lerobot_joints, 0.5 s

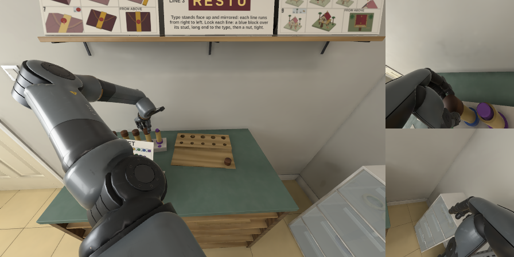R joints 74 83 -41 124 81 -89 59, 543 -205 431, 0 0 -100, 100 0 0, 96, tips 17 -13 122, 29 106 123, 6 107 125, -18 107 121. L joints 55 126 -97 88 -100 51 -91, 265 740 150, 0 0 -100, 18 -98 0, 31, tips 17 -24 123, 26 -72 124, 6 -71 124, -14 -43 56. Torso joints 667. Base. Head 52 37. Camera 103 68 636, 49 63 -60, 79 -62 0
{"right_j1.pos": 73.8, "right_j2.pos": 82.6, "right_j3.pos": -40.9, "right_j4.pos": 124.0, "right_j5.pos": 81.1, "right_j6.pos": -88.6, "right_j7.pos": 59.2, "right_grip.pos": 100, "right_thumb_x.pos": 16.8, "right_thumb_y.pos": -12.7, "right_thumb_z.pos": 121.9, "right_index_x.pos": 29.1, "right_index_y.pos": 106.0, "right_index_z.pos": 123.5, "right_middle_x.pos": 5.6, "right_middle_y.pos": 107.0, "right_middle_z.pos": 124.6, "right_ring_x.pos": -18.0, "right_ring_y.pos": 106.8, "right_ring_z.pos": 121.1, "left_j1.pos": 55.2, "left_j2.pos": 126.4, "left_j3.pos": -96.8, "left_j4.pos": 88.2, "left_j5.pos": -100.5, "left_j6.pos": 51.1, "left_j7.pos": -91.2, "left_grip.pos": 32, "left_thumb_x.pos": 17.1, "left_thumb_y.pos": -24.1, "left_thumb_z.pos": 123.1, "left_index_x.pos": 25.8, "left_index_y.pos": -71.8, "left_index_z.pos": 124.3, "left_middle_x.pos": 5.6, "left_middle_y.pos": -71.0, "left_middle_z.pos": 124.0, "left_ring_x.pos": -13.5, "left_ring_y.pos": -42.6, "left_ring_z.pos": 56.4, "t1.pos": 666.8, "forward.pos": 0.0, "left.pos": 0.0, "turn_left.pos": 0.0, "pan.pos": 52.0, "tilt.pos": 37.1}

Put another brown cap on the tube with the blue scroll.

{"right_j1.pos": 73.8, "right_j2.pos": 82.6, "right_j3.pos": -40.9, "right_j4.pos": 124.0, "right_j5.pos": 81.1, "right_j6.pos": -88.6, "right_j7.pos": 59.2, "right_grip.pos": 100, "right_thumb_x.pos": 16.8, "right_thumb_y.pos": -12.7, "right_thumb_z.pos": 121.9, "right_index_x.pos": 29.1, "right_index_y.pos": 105.9, "right_index_z.pos": 123.5, "right_middle_x.pos": 5.6, "right_middle_y.pos": 107.0, "right_middle_z.pos": 124.6, "right_ring_x.pos": -18.0, "right_ring_y.pos": 106.8, "right_ring_z.pos": 121.1, "left_j1.pos": 55.1, "left_j2.pos": 126.1, "left_j3.pos": -97.0, "left_j4.pos": 88.1, "left_j5.pos": -100.6, "left_j6.pos": 50.8, "left_j7.pos": -91.0, "left_grip.pos": 37, "left_thumb_x.pos": 17.1, "left_thumb_y.pos": -21.2, "left_thumb_z.pos": 123.5, "left_index_x.pos": 25.8, "left_index_y.pos": -73.6, "left_index_z.pos": 124.5, "left_middle_x.pos": 5.6, "left_middle_y.pos": -72.8, "left_middle_z.pos": 124.1, "left_ring_x.pos": -13.4, "left_ring_y.pos": -42.7, "left_ring_z.pos": 56.3, "t1.pos": 666.8, "forward.pos": 0.1, "left.pos": 0.1, "turn_left.pos": 0.0, "pan.pos": 52.0, "tilt.pos": 37.1}
